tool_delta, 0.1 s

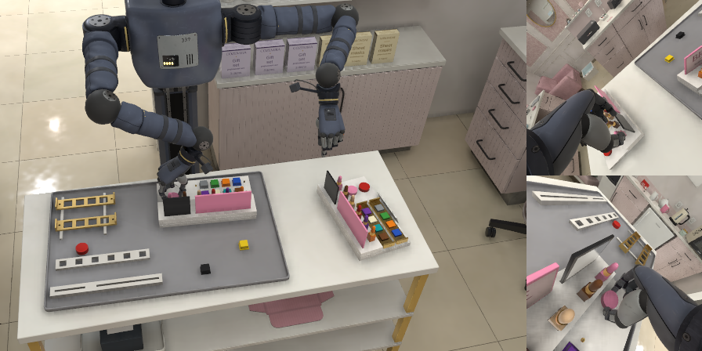R -215 1432 1322, 0 100 0, -91 0 -41, 19, tips 15 23 124, 15 69 125, 7 45 63, -10 43 55, -22 42 51. L 243 1270 1393, 0 100 -1, -12 1 99, 21, tips 15 -22 124, 15 -72 125, 6 -44 74, -10 -40 66, -21 -39 60. Base. Camera 1468, 3 71 70, 100 -5 0

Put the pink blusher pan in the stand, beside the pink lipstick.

R500500500500500500486t500501500i500499500m500500500r500500500l501499501 L500500500500500500501t500500500i500501500m500500500r500500499l500500500 B500500500
